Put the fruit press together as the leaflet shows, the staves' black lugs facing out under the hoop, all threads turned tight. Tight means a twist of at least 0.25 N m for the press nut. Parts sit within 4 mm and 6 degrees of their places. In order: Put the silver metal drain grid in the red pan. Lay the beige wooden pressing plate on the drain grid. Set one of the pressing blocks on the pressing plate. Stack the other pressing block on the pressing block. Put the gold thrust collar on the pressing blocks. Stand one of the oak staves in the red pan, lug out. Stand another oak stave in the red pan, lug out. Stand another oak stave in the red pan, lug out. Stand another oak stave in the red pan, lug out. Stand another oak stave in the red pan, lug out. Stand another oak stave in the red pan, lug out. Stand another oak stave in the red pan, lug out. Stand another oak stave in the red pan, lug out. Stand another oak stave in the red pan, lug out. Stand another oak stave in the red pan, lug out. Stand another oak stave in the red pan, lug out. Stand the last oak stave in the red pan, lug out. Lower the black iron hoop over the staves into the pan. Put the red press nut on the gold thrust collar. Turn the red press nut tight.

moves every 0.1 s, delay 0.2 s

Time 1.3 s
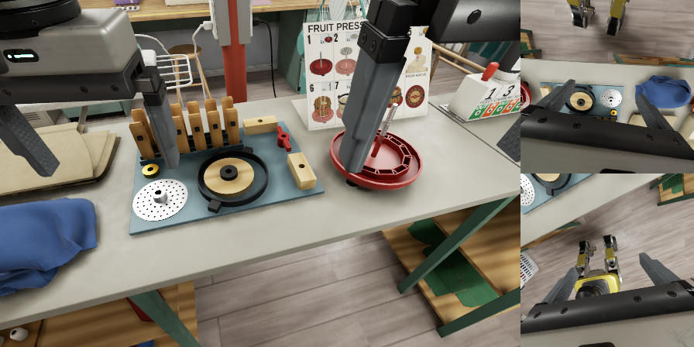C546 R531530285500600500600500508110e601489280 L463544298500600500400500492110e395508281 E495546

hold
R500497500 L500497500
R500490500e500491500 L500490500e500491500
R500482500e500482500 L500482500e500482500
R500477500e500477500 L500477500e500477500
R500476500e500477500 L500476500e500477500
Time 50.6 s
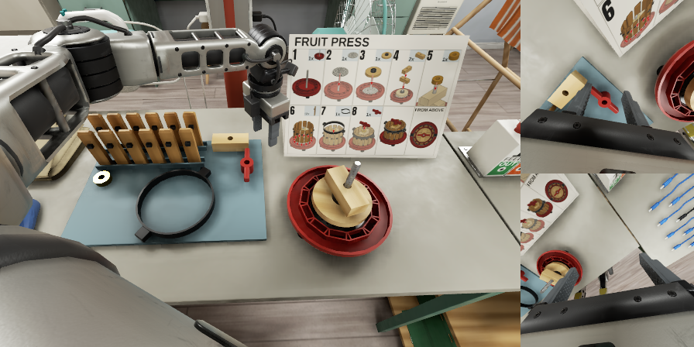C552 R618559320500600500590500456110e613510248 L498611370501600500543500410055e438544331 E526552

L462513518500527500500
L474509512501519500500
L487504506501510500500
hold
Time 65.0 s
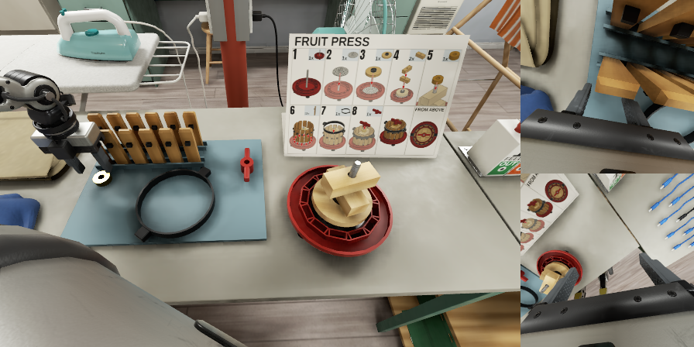C552 R618559320500600500590500456110e613510248 L401619349500600500600500503056e383526290 E526552

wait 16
L500500500499499500500
hold
hold
hold
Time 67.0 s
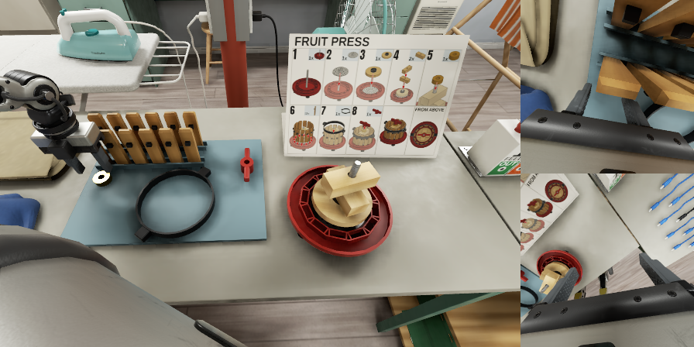C552 R618559320500600500590500456110e613510248 L401619349500600500600500504056e383527290 E526552

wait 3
L500501500500501501500
hold
L501500499500500500500
hold
L500500500
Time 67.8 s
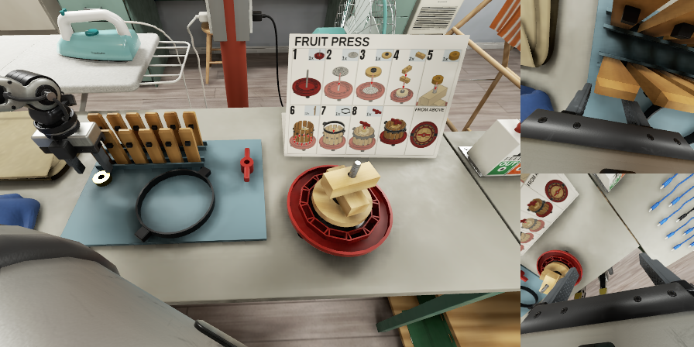C552 R618559320500600500590500456110e613510248 L401619349499600500600501503056e383527290 E526552

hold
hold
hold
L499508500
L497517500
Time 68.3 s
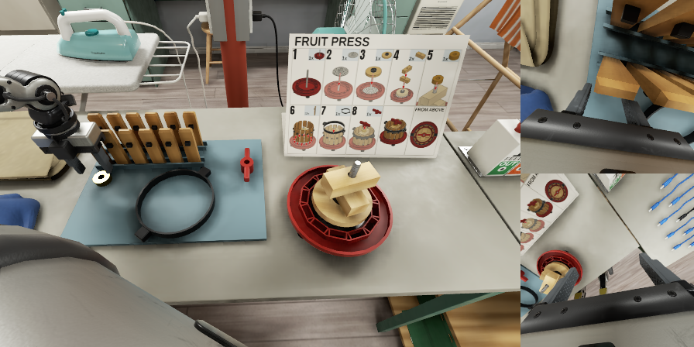C552 R618559320500600500590500456110e613510248 L401619349500600500600500503056e383527290 E526552

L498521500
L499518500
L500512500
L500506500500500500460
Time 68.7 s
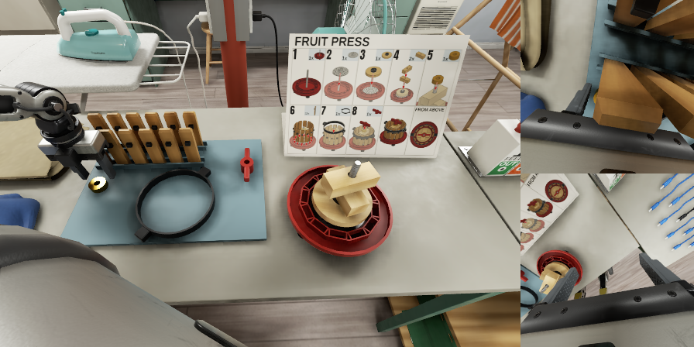C552 R618559320500600500590500456110e613510248 L401627349500600500600500503056e384529293 E526552

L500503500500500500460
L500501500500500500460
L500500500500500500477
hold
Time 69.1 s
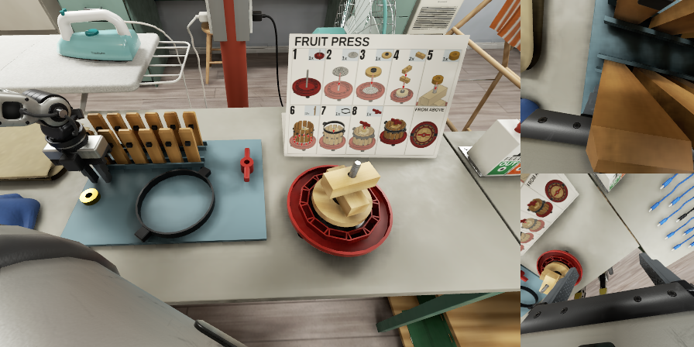C552 R618559320500600500590500456110e613510248 L400628349500600499600500503014e385530294 E526552

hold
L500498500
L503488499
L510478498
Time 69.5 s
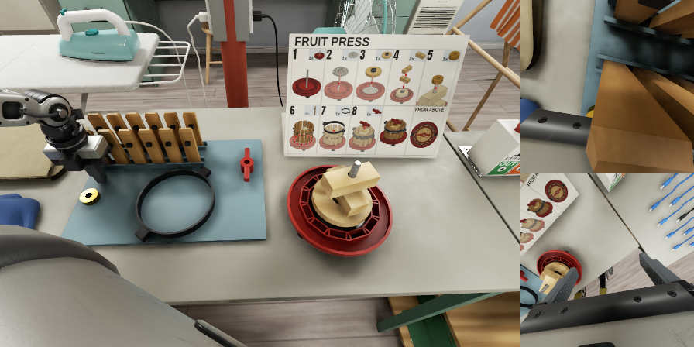C552 R618559320500600500590500456110e613510248 L400628349500600499600500503000e385530294 E526552

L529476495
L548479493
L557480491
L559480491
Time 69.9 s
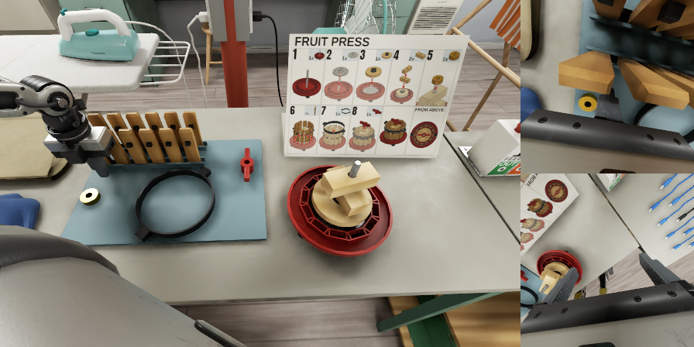C552 R619559320500600500590500456110e613510248 L412619347500600500600500503000e384527292 E526552

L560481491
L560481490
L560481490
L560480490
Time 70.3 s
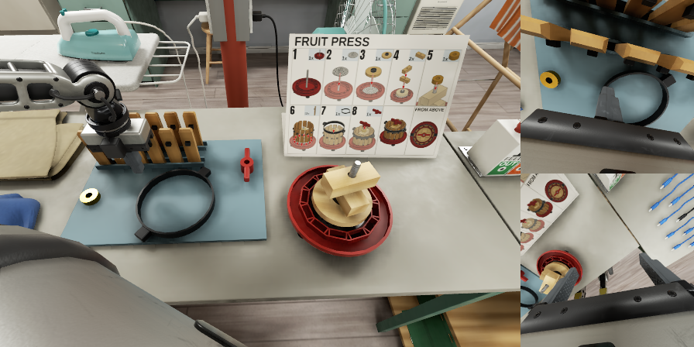C552 R618559320500600500590500456110e613510248 L438610343500600500600500503000e387531298 E526552

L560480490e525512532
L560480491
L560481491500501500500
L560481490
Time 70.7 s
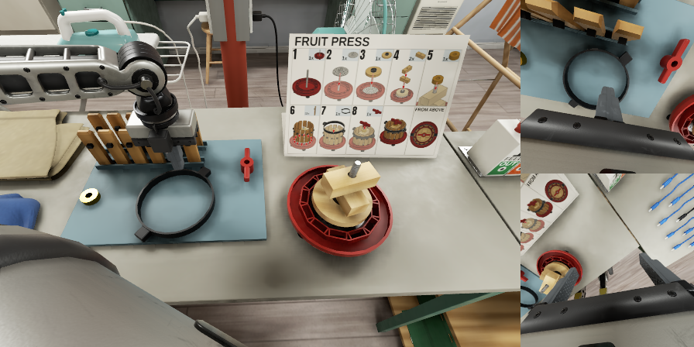C552 R618559320500600500590500456110e613510248 L463602338500600500600500503000e398536311 E526552

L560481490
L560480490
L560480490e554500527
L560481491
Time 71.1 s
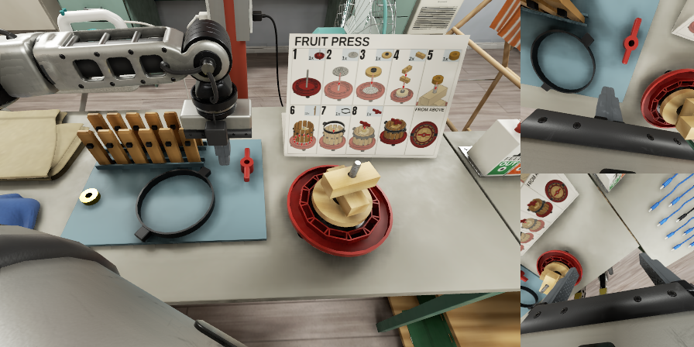C552 R618559320500600500590500456110e613510248 L489593334499600500600501502000e418541325 E526552

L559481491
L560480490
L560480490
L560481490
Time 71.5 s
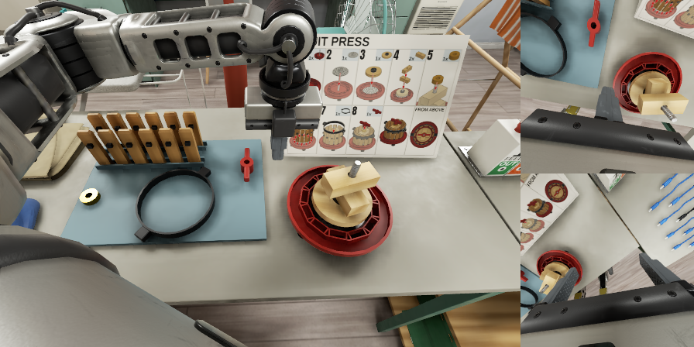C552 R618559320500600500590500456110e613510248 L515585330499600500600501502000e444539333 E526552

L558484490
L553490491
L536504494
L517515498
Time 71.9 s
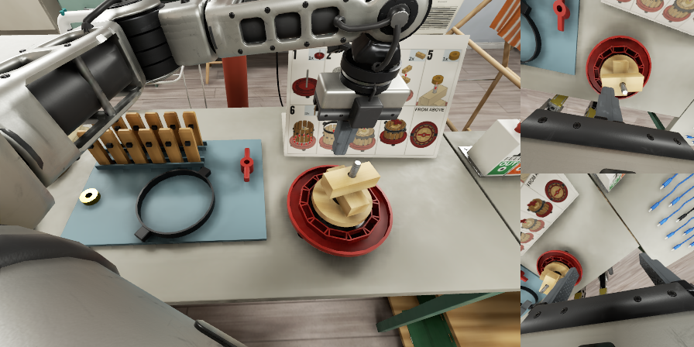C552 R618559320500600500590500456110e613510248 L539578325499600499600501502000e469535331 E526552

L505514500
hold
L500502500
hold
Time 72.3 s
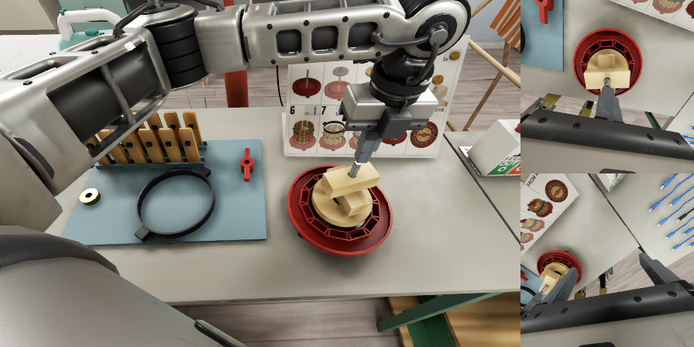C552 R618559320500600500590500456110e613510248 L544582324499600499600501502000e473537330 E526552

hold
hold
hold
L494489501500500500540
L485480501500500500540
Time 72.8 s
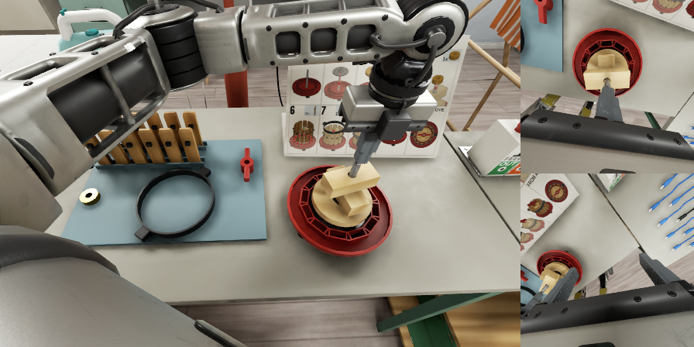C552 R618559320500600500590500456110e613510248 L544583325500600500600500502000e473537330 E526552

L465489502500499500540
L447507503500499500516
L437517505500499500500
L436519504500499500500
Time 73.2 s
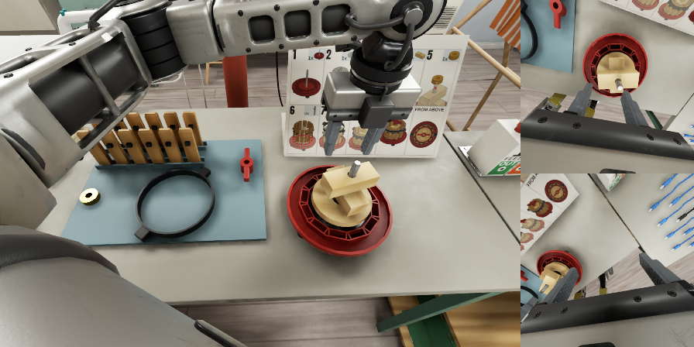C552 R618559320500600500590500456110e613510248 L530579326500600500600500503056e459537333 E526552

L436520504
L435520504500499501500
L436520504499498501500
L436520504
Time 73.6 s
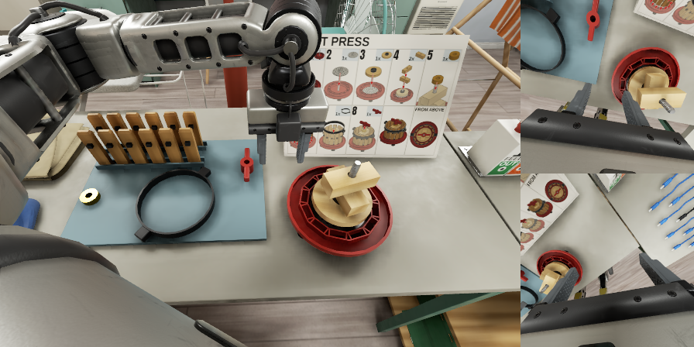C552 R618559320500600500590500456110e613510248 L503588328500600500600500504056e431540330 E526552

L436519504500499500500
L436519504500499500500
L436519504500498500500
L436519504
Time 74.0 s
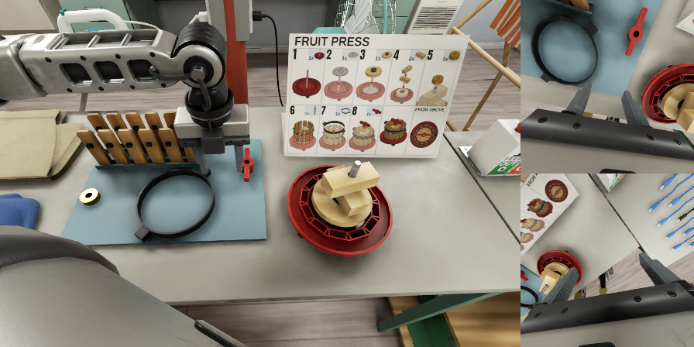C552 R619559320500600500590500456110e613510248 L475596330500600500600500506056e404539317 E526552

L436519504500499501500
L436519505500499501500
L436519505
L436519504500499500500
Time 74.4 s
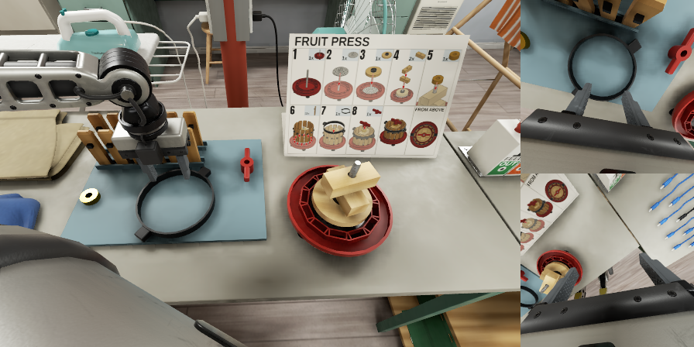C552 R618559320500600500590500456110e613510248 L448604332500600500600500508056e387531298 E526552

L437519504500498500500e487484470
L437519504
L438518504
L441518503500499501500
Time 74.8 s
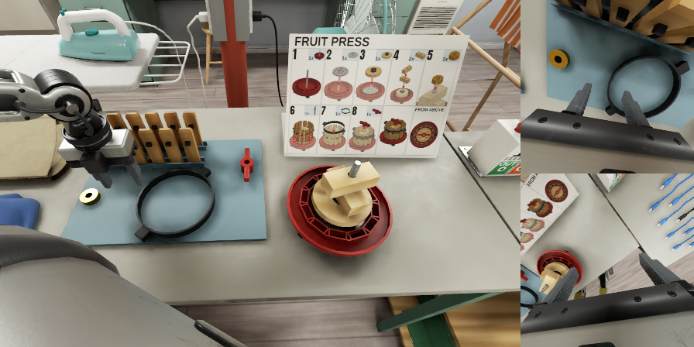C552 R618559320500600500590500456110e613510248 L421613334501600500599499510056e381523284 E526552

L454514503
L469509503
L484504501
hold
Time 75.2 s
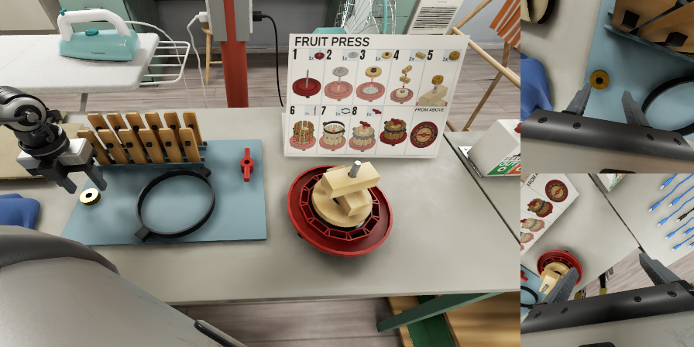C552 R619559320500600500590500456110e613510248 L401619335500600500599500511056e380520281 E526552

L500501500
hold
L500500500
hold
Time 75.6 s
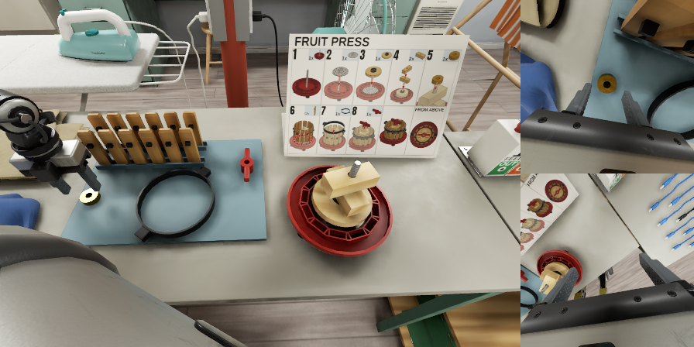C552 R618559320500600500590500456110e613510248 L399619335500600500599500511056e380520281 E526552

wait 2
L500508501
L499517502500499499500
L499521501
L499518500
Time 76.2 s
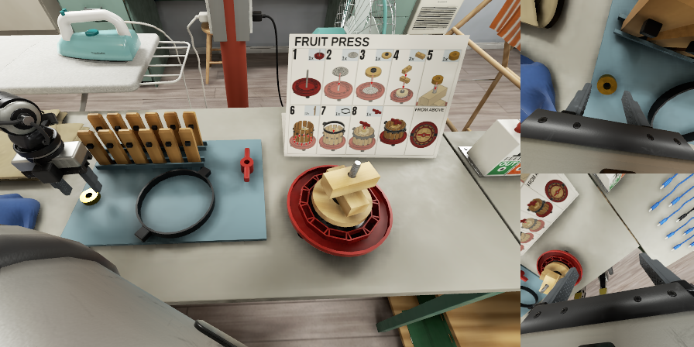C552 R618559320500600500590500456110e613510248 L399623335500600500599500512056e380522283 E526552

L500512500
L500506500501500500460
L500502500500500500460
L500501500500500501460
